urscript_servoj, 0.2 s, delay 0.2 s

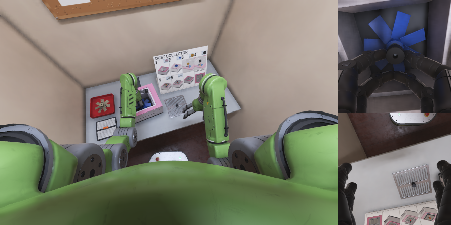R joints -5 -57 89 86 105 165 20, 348 -175 1032, 0 0 -100, 0 100 0, 126, tips 18 -74 147, 18 74 147, -18 74 147, -18 -74 147. L joints 0 11 13 81 131 133 143, 521 201 876, 0 0 -100, -98 -22 0, 22, tips 18 19 146, 18 -18 146, -18 -6 141, -18 5 141. Torso joints 800. Base. Camera 93 -2 1623, 41 -2 -91, -5 -100 0
servoj([-0.0844, -0.9897, 1.5596, 1.4950, 1.8280, 2.8801, 0.3416]) # right
rq_move(0) # right
set_thumb([0.018, -0.074, 0.147]) # right
set_index([0.018, 0.074, 0.147]) # right
set_middle([-0.018, 0.074, 0.147]) # right
set_ring([-0.018, -0.074, 0.147]) # right
servoj([0.0083, 0.1951, 0.2325, 1.4099, 2.2859, 2.3245, 2.4994]) # left
rq_move(211) # left
set_thumb([0.018, 0.019, 0.146]) # left
set_index([0.018, -0.018, 0.146]) # left
set_middle([-0.018, -0.006, 0.141]) # left
set_ring([-0.018, 0.005, 0.141]) # left
set_torso([0.800])
set_base([0.000, 0.000, 0.0000])

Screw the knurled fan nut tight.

servoj([-0.0842, -0.9900, 1.5590, 1.4959, 1.8282, 2.8799, 0.3416]) # right
servoj([0.0013, 0.2152, 0.2844, 1.3107, 2.3147, 2.2796, 1.7441]) # left
rq_move(242) # left
set_thumb([0.018, 0.001, 0.139]) # left
set_index([0.018, 0.008, 0.135]) # left
set_middle([-0.018, 0.005, 0.136]) # left
set_ring([-0.018, -0.006, 0.136]) # left
set_base([0.000, 0.000, -0.0002])
